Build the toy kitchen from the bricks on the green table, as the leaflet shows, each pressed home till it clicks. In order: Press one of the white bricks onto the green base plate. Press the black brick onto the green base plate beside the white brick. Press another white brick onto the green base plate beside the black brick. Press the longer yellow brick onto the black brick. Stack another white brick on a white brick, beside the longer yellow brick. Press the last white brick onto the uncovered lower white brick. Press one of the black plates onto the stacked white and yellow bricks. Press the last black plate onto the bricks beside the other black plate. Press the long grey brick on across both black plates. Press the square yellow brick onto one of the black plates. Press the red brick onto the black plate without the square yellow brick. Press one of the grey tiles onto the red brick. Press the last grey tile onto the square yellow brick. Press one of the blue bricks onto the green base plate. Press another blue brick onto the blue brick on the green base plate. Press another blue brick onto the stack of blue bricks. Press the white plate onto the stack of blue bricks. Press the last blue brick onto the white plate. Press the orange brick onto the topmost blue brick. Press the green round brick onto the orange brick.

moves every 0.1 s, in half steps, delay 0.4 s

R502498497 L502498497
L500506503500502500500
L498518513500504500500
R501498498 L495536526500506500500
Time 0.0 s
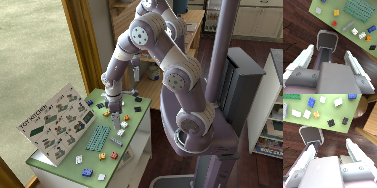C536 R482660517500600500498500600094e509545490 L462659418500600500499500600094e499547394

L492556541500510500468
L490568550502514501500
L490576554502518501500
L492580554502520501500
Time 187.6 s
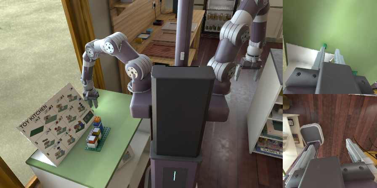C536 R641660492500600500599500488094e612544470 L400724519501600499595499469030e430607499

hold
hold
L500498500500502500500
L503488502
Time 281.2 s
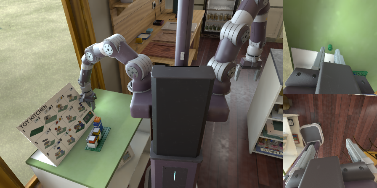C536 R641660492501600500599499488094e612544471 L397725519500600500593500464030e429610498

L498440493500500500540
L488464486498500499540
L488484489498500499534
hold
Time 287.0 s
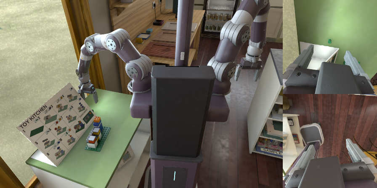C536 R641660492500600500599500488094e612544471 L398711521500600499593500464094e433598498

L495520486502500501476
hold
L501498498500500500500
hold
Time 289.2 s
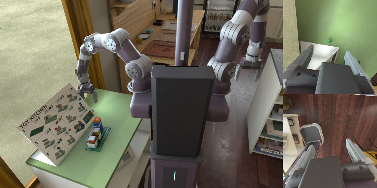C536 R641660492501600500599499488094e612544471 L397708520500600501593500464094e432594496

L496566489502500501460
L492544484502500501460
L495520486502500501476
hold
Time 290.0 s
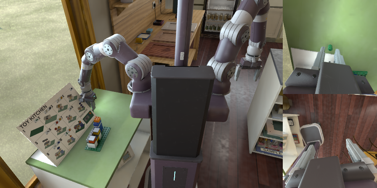C536 R641660492501600500599499488094e612544471 L397725519500600500593500464030e430610498

L505478504
L510454510
L510432510
L508424506498500499540
L499440494498500499540
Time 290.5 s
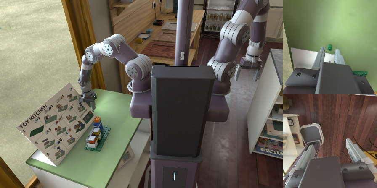C536 R641660492501600500599499488094e612544471 L397725519500600500593500464030e430610498

L489464484500500500540
L490484487500500500528
hold
hold
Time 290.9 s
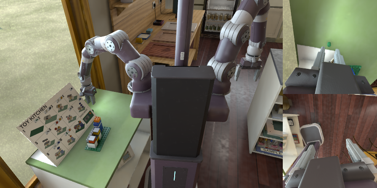C536 R641660492501600500599499488094e612544471 L399711521500600499593500464051e433596498

L501498498
hold
hold
L506510509501500498500
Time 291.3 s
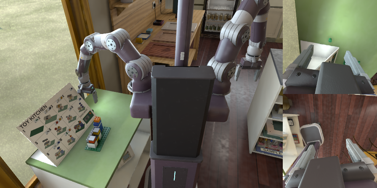C536 R641660492501600500599499488094e612544471 L397708519500600499593500464094e432595497

L508526516
L503554510
L497574500500500500460
L496566489502500501460
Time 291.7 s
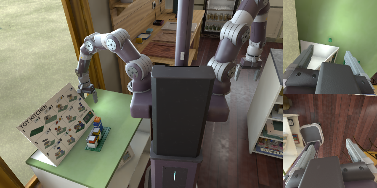C536 R641660492501600500599500488094e612544471 L397708520500600499593500464094e432594497

L496544485502502501460
L500520487502500501475
hold
hold
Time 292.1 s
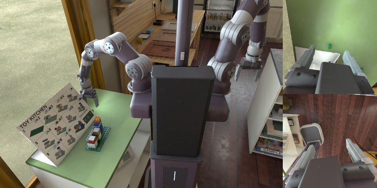C536 R641660492500600500599500488094e612544471 L397722521501600499593499464055e430607499

hold
hold
hold
L506478505
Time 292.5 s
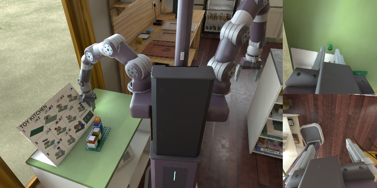C536 R641660492501600500599500488094e612544471 L397725519500600500593500464030e429609498

L513456510
L512434507
L506422505498500499540
L496438495498500499540
L488464486500500500540
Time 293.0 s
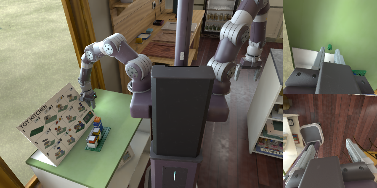C536 R641660492501600500599499488094e612544471 L398721521500600500593500464030e431605499

L490484487501500498524
hold
hold
hold
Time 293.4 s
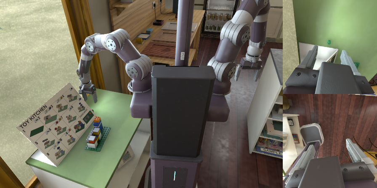C536 R641660492500600500599500488094e612544471 L398708520500600500593500464088e432595497

hold
hold
L507510508499500502500
L511528516
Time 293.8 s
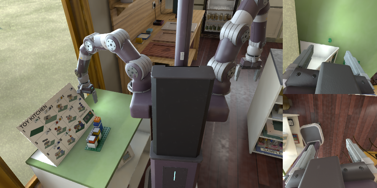C536 R641660492501600500599499488094e612544471 L397708519501600500593499464094e432594497

L507554510
L499572502500502500460
L493566490502502501460
L490544483502500501460
L495520486502500501472
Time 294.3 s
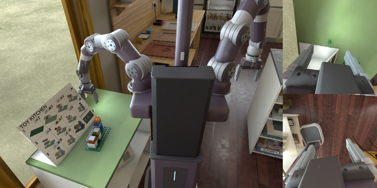C536 R641660492500600500599500488094e612544471 L399712522500600499593500464094e432600499

hold
L501498498
hold
hold
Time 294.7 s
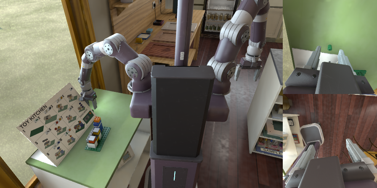C536 R641660492501600500599499488094e612544471 L397724520501600499593499463048e429609499

hold
L508478503
L514454508
L514432508
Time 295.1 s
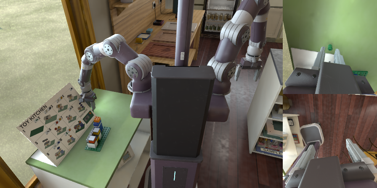C536 R641660492501600500599500488094e612544471 L397725519500600500593500463029e429609498

L506424505498500499540e519442494
L496438495498500499540
L488464486500500500540
L490484487500500500526
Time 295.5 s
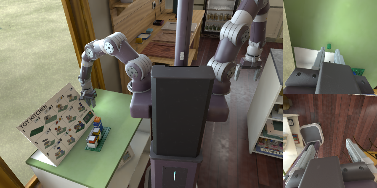C536 R641660492501600500599499488094e612544471 L399717521500600500593500463029e431601499

hold
hold
hold
hold
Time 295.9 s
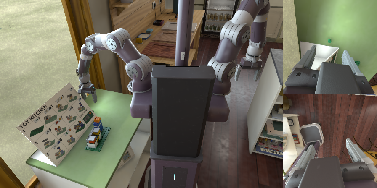C536 R641660492501600500599499488094e612544471 L397708519499600500593500463094e433595496

hold
L509514504
L516530512501500498500
L508554506501498498500
L497570498500498500460
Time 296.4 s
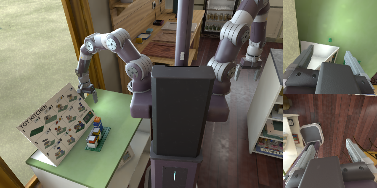C536 R641660492501600500599499488094e612544471 L397708519500600499593500463094e433595496

L490564493500500500460
L490544490502500501460
L496522492502500501469
hold
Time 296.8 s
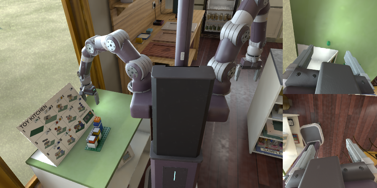C536 R641660492500600500599500488094e612544471 L399717521501600499593499464094e431604499

hold
hold
hold
hold
